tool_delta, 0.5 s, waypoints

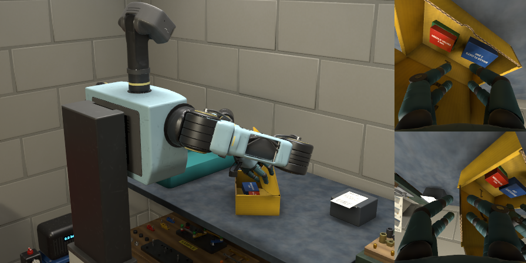R 223 658 1572, 60 76 25, -57 18 80, 23, tips 19 -20 131, 19 20 131, -19 19 131, -19 -19 131. L 198 699 1739, 46 89 -3, -39 23 89, 31, tips 19 24 131, 19 -23 131, -19 -23 131, -19 23 131. Base. Camera 1669, 0 30 95, 100 1 0

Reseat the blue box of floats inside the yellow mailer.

R499501501500500500501t500500500i500500500m500500500r500499500 L499500498500500497501t500500500i500500500m500500500r500500500 B500500500
